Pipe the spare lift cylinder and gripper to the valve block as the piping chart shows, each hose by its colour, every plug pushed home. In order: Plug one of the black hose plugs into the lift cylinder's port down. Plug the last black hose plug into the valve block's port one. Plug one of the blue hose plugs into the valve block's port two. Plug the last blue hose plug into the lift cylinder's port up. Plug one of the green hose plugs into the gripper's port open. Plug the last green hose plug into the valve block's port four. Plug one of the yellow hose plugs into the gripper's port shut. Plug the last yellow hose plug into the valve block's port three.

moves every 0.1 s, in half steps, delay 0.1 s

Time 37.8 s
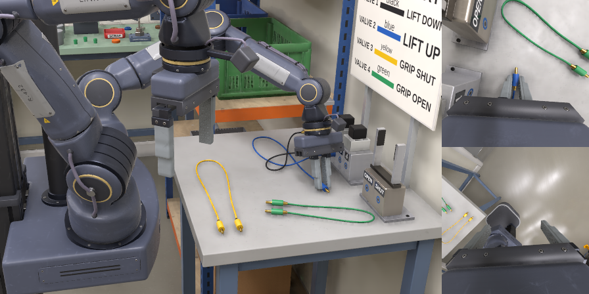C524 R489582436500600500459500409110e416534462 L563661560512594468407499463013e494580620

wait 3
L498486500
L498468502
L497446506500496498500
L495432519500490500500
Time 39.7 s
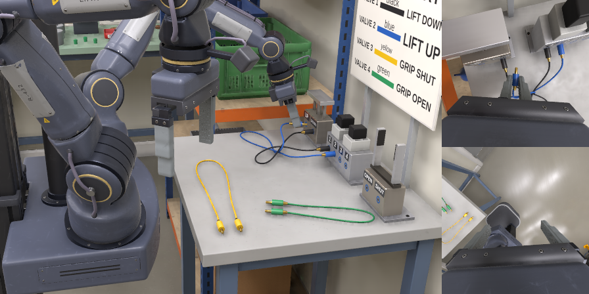C524 R489582436500600500459500409110e416534462 L552645624534594499496500400013e463553633

L499528567500466500500
L509532535502484500500
L510526515502494500500
L509516505
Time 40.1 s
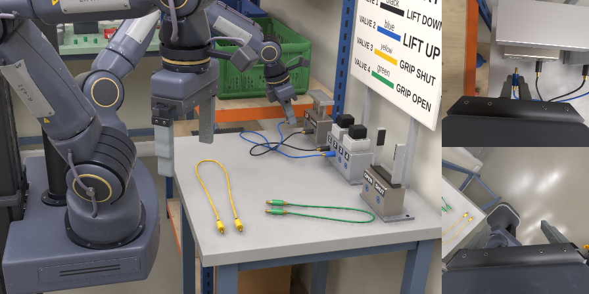C524 R489582436500600500459500409110e416534462 L552651639533594507522500402013e465556634

L504508499
hold
hold
hold
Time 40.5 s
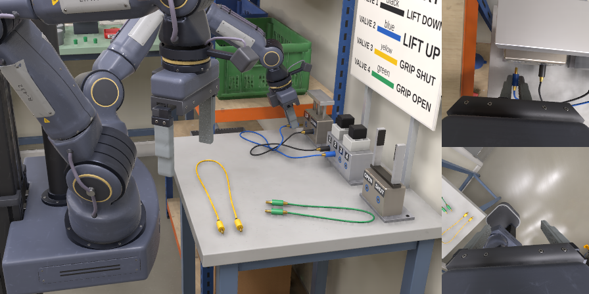C524 R488582436500600500459500409110e416534462 L553653640533594508523500403013e467557634

hold
L502496502
L506496501
L510498503
L512498502
L514498502
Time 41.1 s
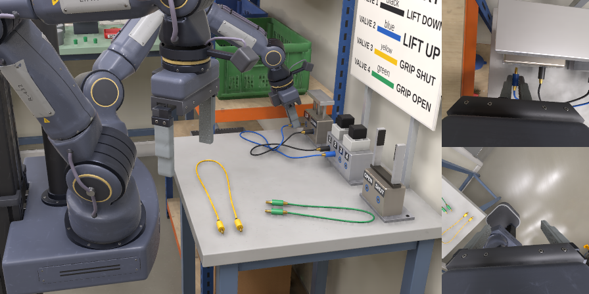C524 R489582436500600500459500409110e416534462 L555653640533594508523500403013e468558634

L517498504
L517498504
L519498503
L519498503
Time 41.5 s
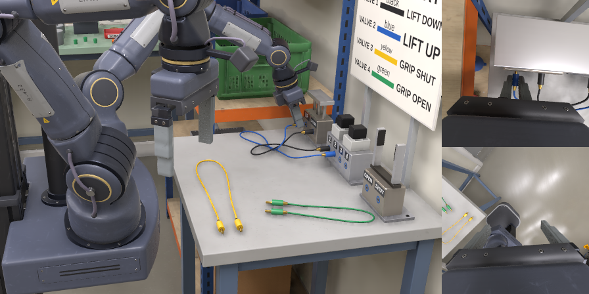C524 R488582436500600500459500409110e416534462 L558653641533594508523500403013e470560634

L519498505
L517498504
hold
hold
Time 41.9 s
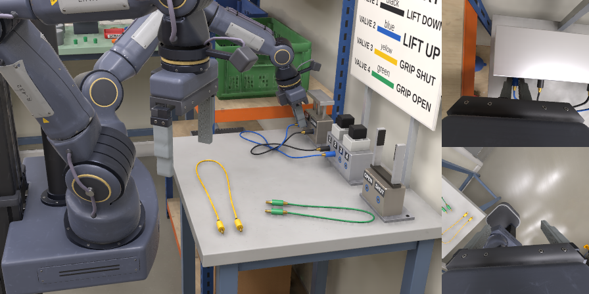C524 R488582436500600500459500409110e416534462 L559653641532595508523500403013e471561634

hold
L502498502
L496498499
L494498499
hold
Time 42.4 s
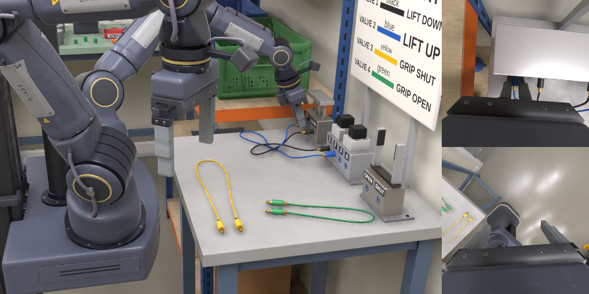C524 R489582436500600500459500409110e416534462 L559653641533594508523500403013e471561634

hold
L496498499498500500514
L496498499498500500513
hold
hold
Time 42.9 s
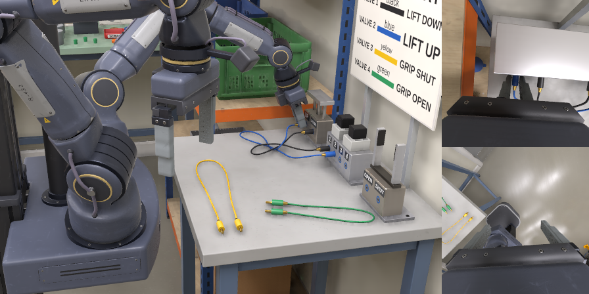C524 R488582436500600500459500409110e416534462 L559653641533594507523499403024e470560634

hold
hold
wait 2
L494488499
L489476495500502500500
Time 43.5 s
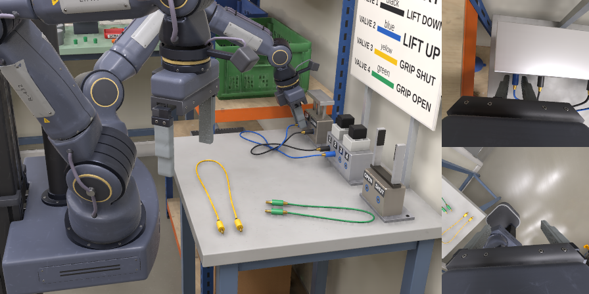C524 R488582436500600500459500409110e416534462 L559653641533594507523499403026e470560634

L483462482500512500500
L479458467500526500500e471482508
L480466442502546500500e469488512
L481478424502564500500
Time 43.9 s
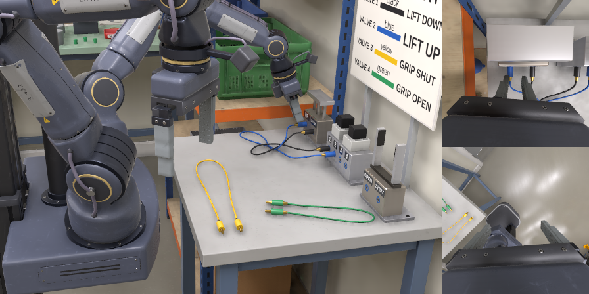C524 R488582436500600500459500409110e416534462 L555644634534594501504500400026e464556635

L481488410500576500500
L481488406500580500500
L481490404498580500500
L479490404500582500500
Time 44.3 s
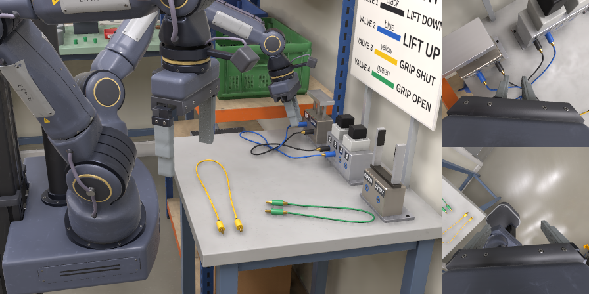C524 R489582436500600500459500409110e416534462 L552642617531594485456500410026e462557637

L477492404500582500500
L476490402500584500500
L477490404498584500500e537536503
L477490406500582500500e542536496
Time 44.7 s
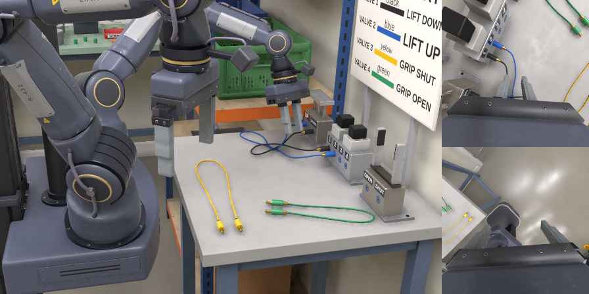C524 R488582436500600500459500409110e416534462 L548641597517594470413500451026e466562639

L478494410500580500500
L475498409500582500503
L476502411500582500500
L475504409500582500500
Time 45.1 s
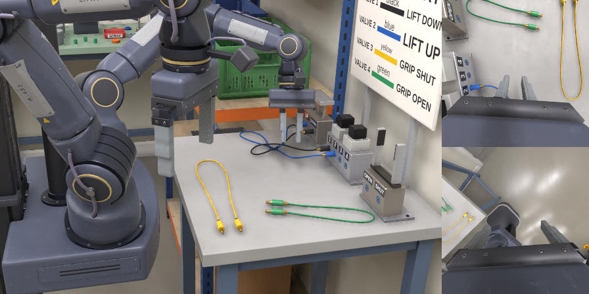C524 R488582436500600500459500409110e416534462 L542640576495594466401500515029e479570634

L478508410500582500500
L476506416500580498500
L476506414498582498500
L476506414500582500500e558534423
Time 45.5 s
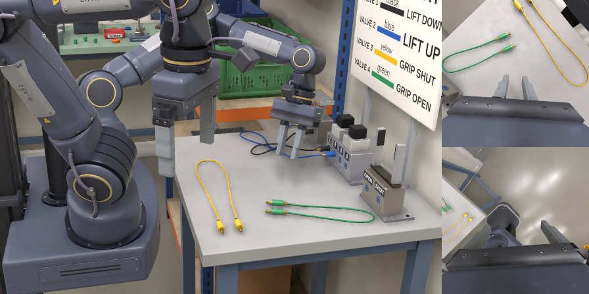C524 R489582436500600500459500409110e416534462 L539641560479594473422500563029e489575625

L478508414500582500500
L479508418500580500500
L479508420500580498500
L481512424500576498500
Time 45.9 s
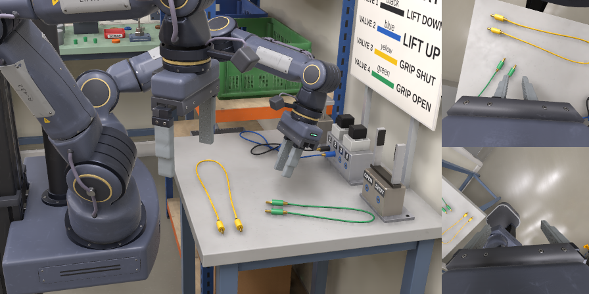C524 R489582436500600500459500409110e416534462 L535643542467594490471500596029e500581608

L486522441500560500500
L490534459500540500500
L495534480500520498500
L497528494500508498500
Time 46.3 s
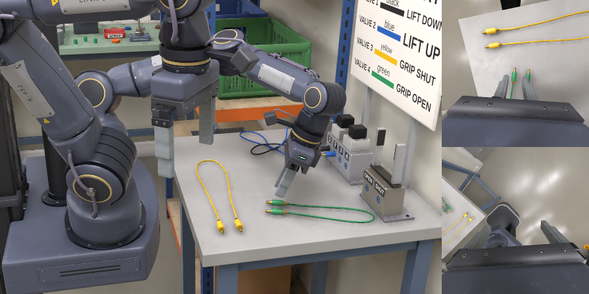C524 R489582435500600500459500409110e416534462 L532649530465594503510500600029e505585591

L498514502
hold
hold
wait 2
L498512500e503514504
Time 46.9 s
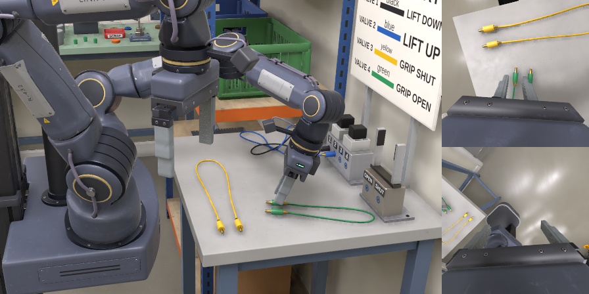C524 R489582435500600500459500409110e416534462 L532652530466594504511500599029e505587590

L496524503
L496536503
L496538503
L496532503
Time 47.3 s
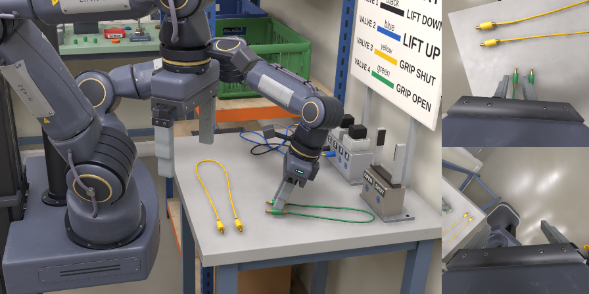C524 R489582436500600500459500409110e416534462 L532656530466594504511500599029e506590591

L498518502
hold
L498502502500498500500
hold
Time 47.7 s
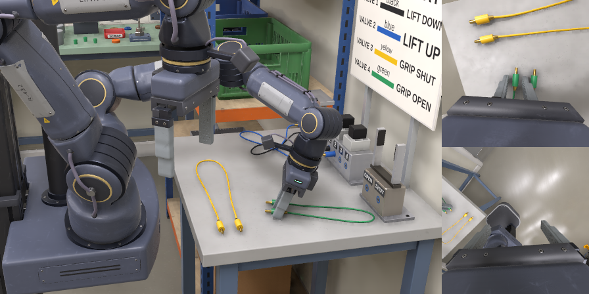C524 R489582436500600500459500409110e416534462 L532661530466594504511500599029e506592591

hold
L498500502500500500471
hold
hold
hold
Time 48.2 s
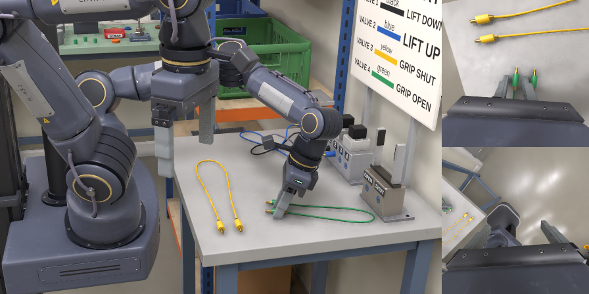C524 R489582436500600500459500409110e416534462 L532661531466594504510500599017e506592591

hold
hold
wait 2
L498486498
L498470498
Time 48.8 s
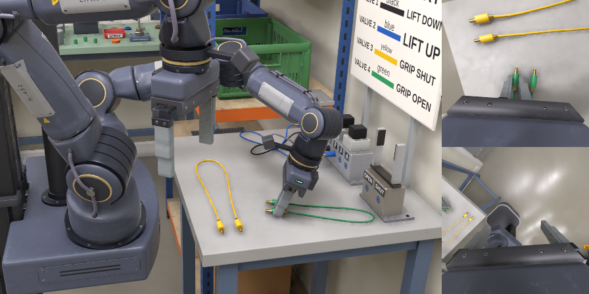C524 R489582436500600500459500409110e416534462 L532661531466594504510500599013e506592591

L498446500498496500500
L500434502500490500500
L508440503500472500500
L514458502500452500500e493486519
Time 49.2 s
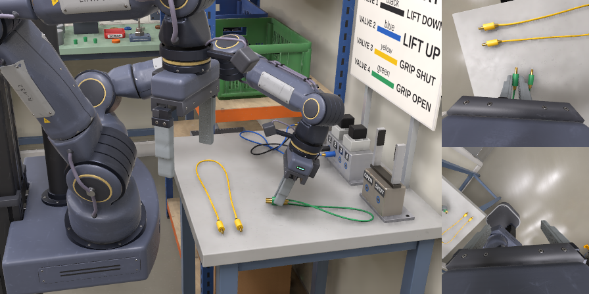C524 R489582436500600500459500409110e416534462 L532652531466594502507500600013e505587591

L521476503500434500500e494494529
L527488504500424500500
L529492504498420500500
L529494504498418500500
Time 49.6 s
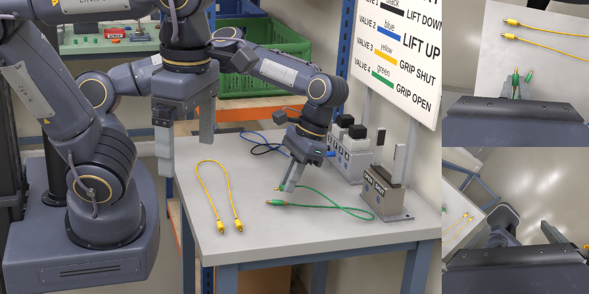C524 R489582436500600500459500409110e416534462 L537646531468594488464500593013e504584596

L531494504500418500500
L533494506500418500500
L533494508500418500500e484480532
L533492508500418500500e484480528
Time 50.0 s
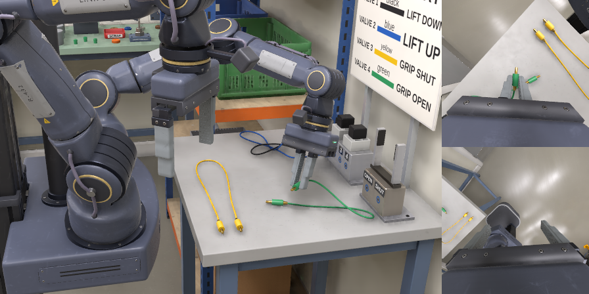C524 R489582436500600500459500409110e416534462 L544645531480594472418500557013e501580603

L531494508500418500500e482472519
L532494510500420500500
L532496510498420500500
L534500509498418500500
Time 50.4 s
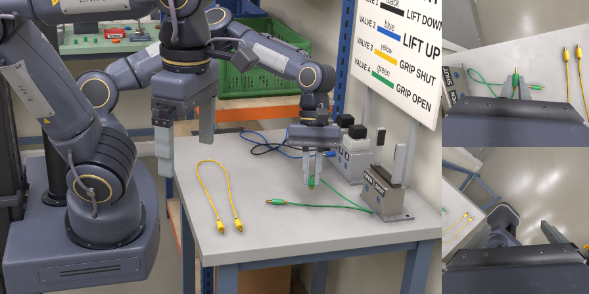C524 R488582436500600500459500409110e416534462 L552644533502594466400500494013e496572608

L534502511500418500500
L532500514500418500500
L530502514500418500500
L530502514500420500500e492470457
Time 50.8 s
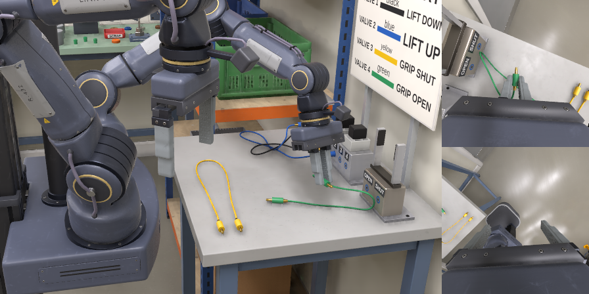C524 R489582436500600500459500409110e416534462 L559644535519594471417500444013e493566604

L530502514500418500500
L531502518500418500500
L531502518500416500500
L528504516500418500500
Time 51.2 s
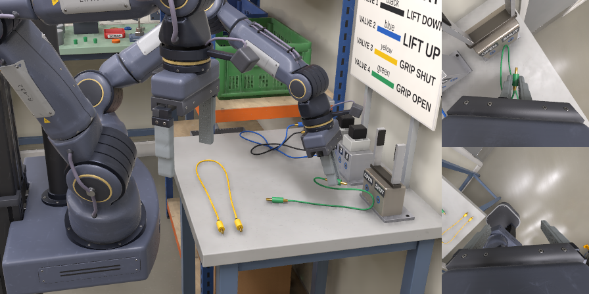C524 R489582436500600500459500409110e416534462 L565645538532594486462499408013e492560593

L526508515500428500500
L524512515500442500500
L522522513500460500500
L519528509500480500500
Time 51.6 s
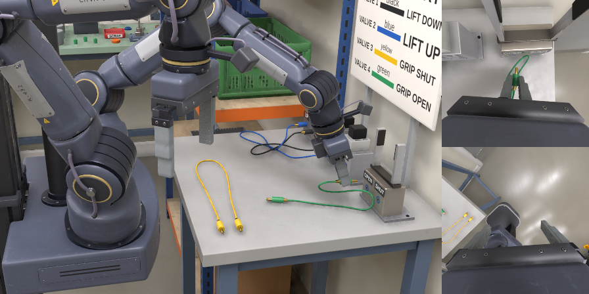C524 R489582435500600500459500409110e416534462 L572647541534594504513500401013e493561581

L515526506500492500500
L511518505
L505508503
hold
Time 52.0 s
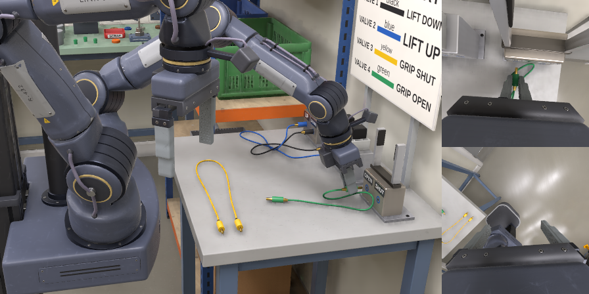C524 R489582436500600500459500409110e416534462 L576653542533594507523500403013e496566578

hold
hold
hold
L502496502
L506496503502500498500
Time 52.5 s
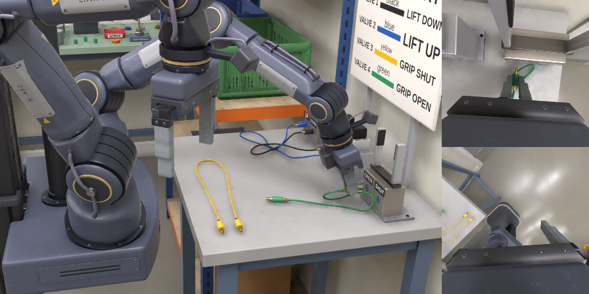C524 R489582435500600500459500409110e416534462 L576653543533594507522500403013e496566578

L509498505
L511498505
L513498506
L515498506
